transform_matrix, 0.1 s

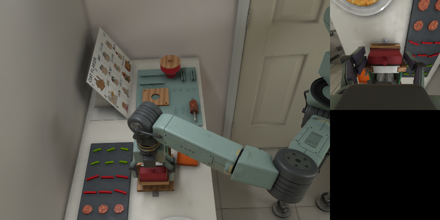R 768 41 867, 0 0 -100, 98 -17 0, 96. Camera 781 599 1728, -8 -68 -73, -98 17 -5
matrix: 0.174 0.985 0.000 0.768 0.985 -0.174 0.001 0.041 0.001 0.000 -1.000 0.867; gripper: 0.096

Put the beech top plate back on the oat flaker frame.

stay
